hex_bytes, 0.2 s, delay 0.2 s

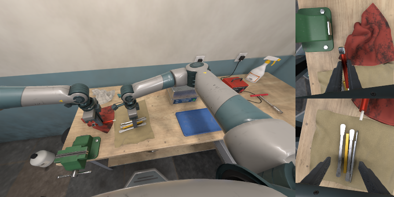R -93 604 338, 1 100 -1, -29 1 96, 83. L -295 565 300, 0 100 0, -24 0 97, 14. Base. Head -8 48. Camera 1576, 0 75 67, 100 0 0

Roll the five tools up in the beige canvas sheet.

8008008008008008005A18058008048057F981BEB3800800800800800
